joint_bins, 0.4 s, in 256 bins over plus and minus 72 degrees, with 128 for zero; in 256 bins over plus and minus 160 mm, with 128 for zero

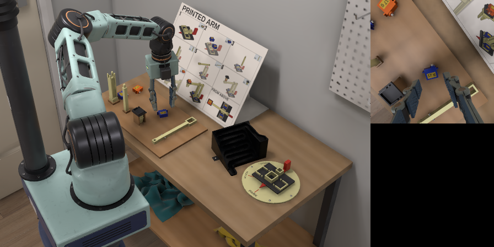R joints 99 -77 119 78 69 65 114, 429 439 71, 1 0 -100, 98 -22 1, 48. Torso joints 424. Base. Camera -258 -858 1211, 39 66 -64, 86 -51 0

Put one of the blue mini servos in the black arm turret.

129 123 131 126 131 124 128 88 128 128 128 128
